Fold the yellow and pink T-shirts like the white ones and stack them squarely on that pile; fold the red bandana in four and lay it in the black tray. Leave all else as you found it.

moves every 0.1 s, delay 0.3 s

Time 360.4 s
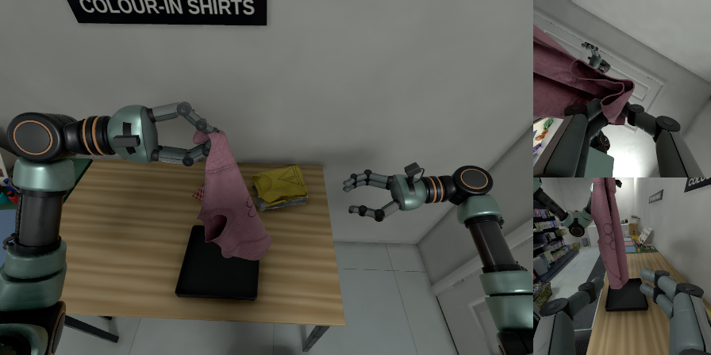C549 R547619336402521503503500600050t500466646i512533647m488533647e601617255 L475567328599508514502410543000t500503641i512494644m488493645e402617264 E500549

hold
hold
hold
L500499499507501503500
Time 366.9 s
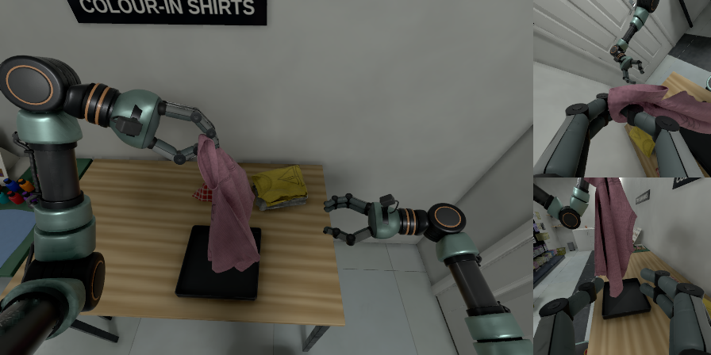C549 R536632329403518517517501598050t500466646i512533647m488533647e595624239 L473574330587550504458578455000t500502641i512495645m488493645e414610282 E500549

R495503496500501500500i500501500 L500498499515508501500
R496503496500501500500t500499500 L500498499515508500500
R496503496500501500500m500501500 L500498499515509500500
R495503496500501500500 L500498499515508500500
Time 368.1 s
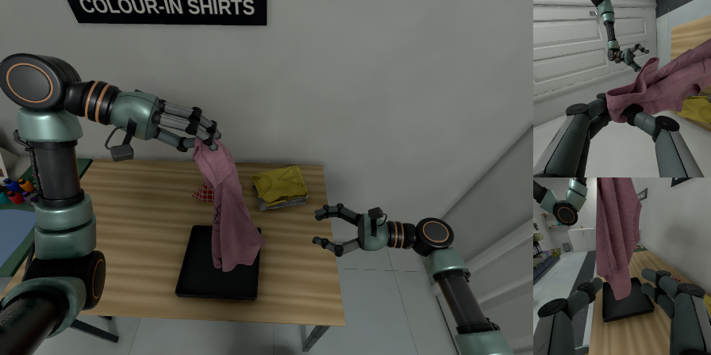C549 R530637326404518521521500598053t500464646i512535647m488535647e590627234 L473573330587548505453583528000t500502641i512495645m488493645e414610283 E500549

R495503495500501500500 L500497499514508500500
L500498499509505500500
L500499499504502500500
hold
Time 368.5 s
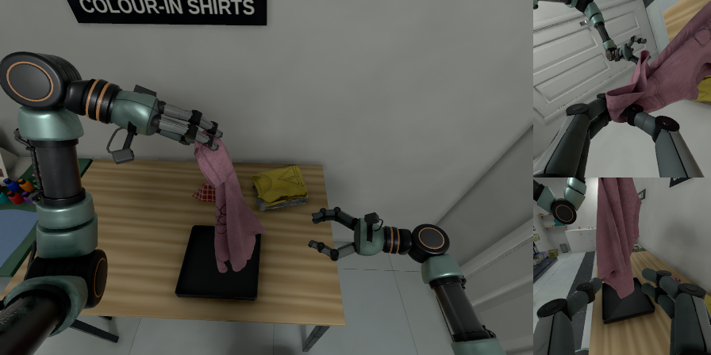C549 R528639324404517523523500597055t500464646i512535647m488535647e588628231 L474572330588548505457574552000t500502641i512495645m488493645e414610283 E500549

hold
hold
hold
hold
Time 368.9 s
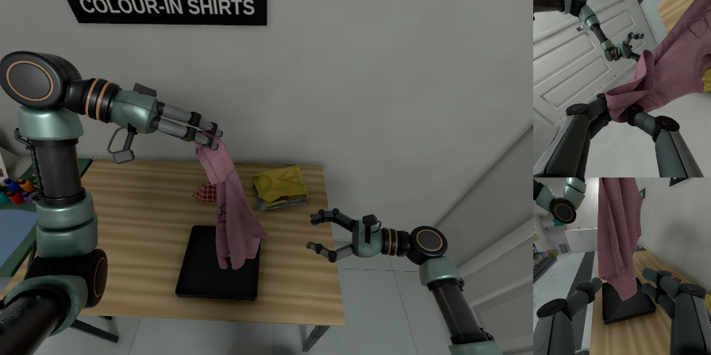C549 R527639324404517523524500597055t500463646i512535647m488535647e588628230 L474572331588547505459569559000t500502641i512495645m488493645e415609284 E500549

hold
hold
hold
hold
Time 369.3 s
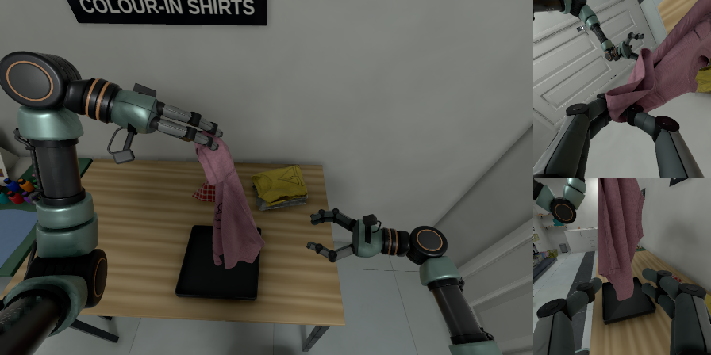C549 R527639324404517523524500597055t500463646i512535647m488535647e588628230 L474572331588547505459570559000t500502641i512495645m488493645e415609284 E500549

hold
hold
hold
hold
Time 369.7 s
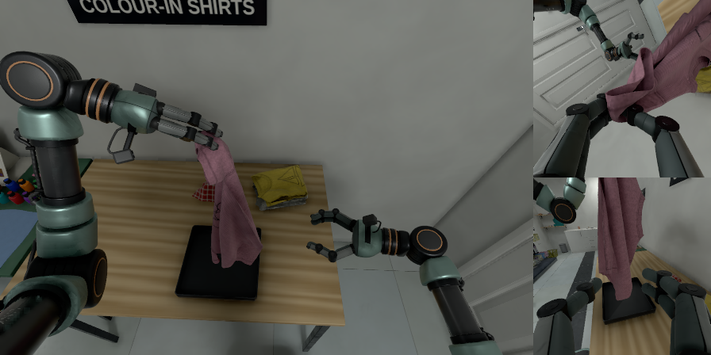C549 R527639324404517523524500597055t500463646i512535647m488535647e588628230 L474572331588547505459570559000t500502641i512495645m488493645e415609283 E500549

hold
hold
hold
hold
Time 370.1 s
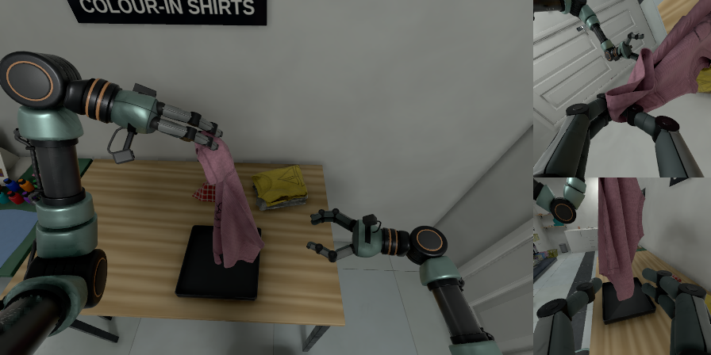C549 R527639324404517523524500597055t500463646i512535647m488535647e588628230 L474572331588547505459570559000t500502641i512495645m488493645e415609284 E500549

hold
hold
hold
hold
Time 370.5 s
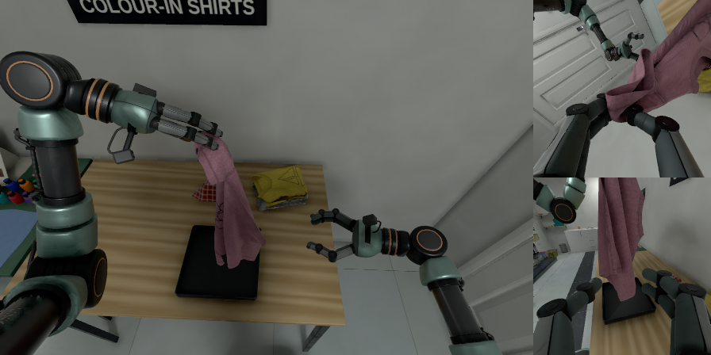C549 R527639324404517523524500597055t500463646i512535647m488535647e588628230 L474572331588547505459570559000t500502641i512495645m488493645e415609284 E500549

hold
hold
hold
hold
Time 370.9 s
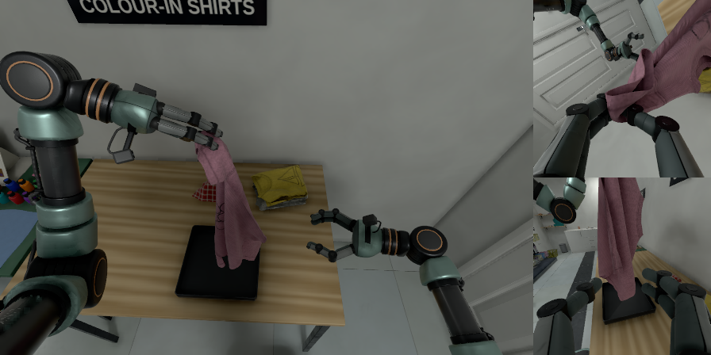C549 R527639324404517523524500597055t500463646i512535647m488535647e588628230 L474572331588547505459570559000t500502641i512495645m488493645e415609284 E500549

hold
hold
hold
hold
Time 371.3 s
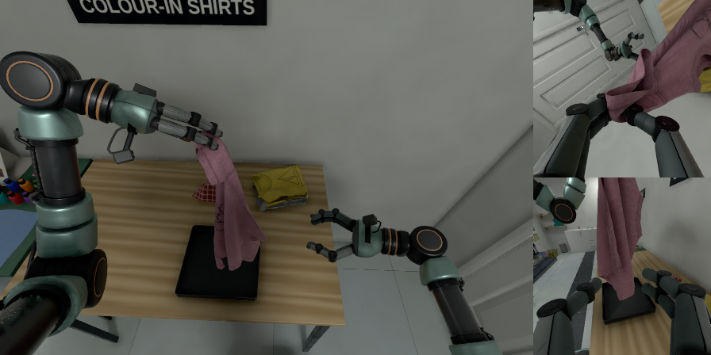C549 R527639324404517523524500597055t500463646i512535647m488535647e588628230 L474572331588547505459570559000t500502641i512495645m488493645e415609284 E500549

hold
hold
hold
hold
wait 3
